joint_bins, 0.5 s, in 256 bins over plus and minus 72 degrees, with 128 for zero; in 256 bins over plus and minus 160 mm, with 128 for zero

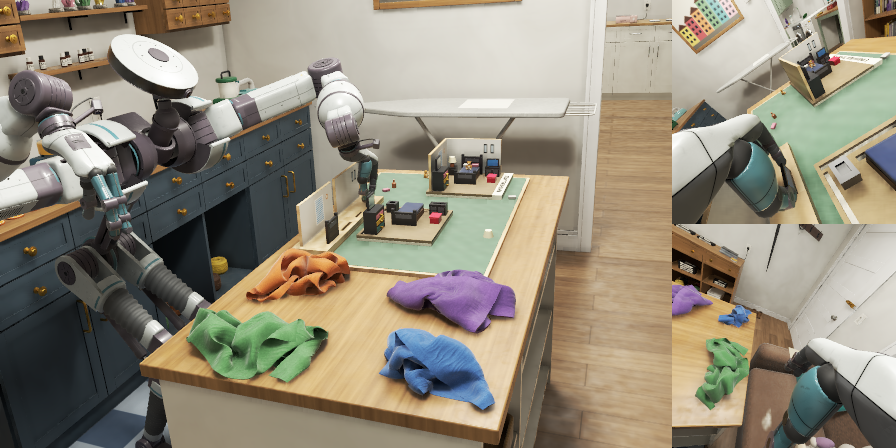R joints 132 99 -60 116 -97 92 -145, 523 -605 300, 1 1 -100, 93 -36 1, 119, tips 21 -14 152, 30 130 154, 6 130 155. L joints 150 52 -116 119 85 -112 156, 640 318 71, 0 2 -100, 7 -100 -2, 21, tips 21 -29 153, 22 -86 154, 9 -54 87. Torso joints 277. Base. Camera 1431 -1428 670, -43 83 -34, 90 44 -7

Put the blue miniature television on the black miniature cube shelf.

128 128 128 128 128 128 128 255 128 128 128 128 128 128 128 128 128 135 121 125 119 112 136 74 12 128 128 128 128 128 128 128 128 124 127 128 128 128
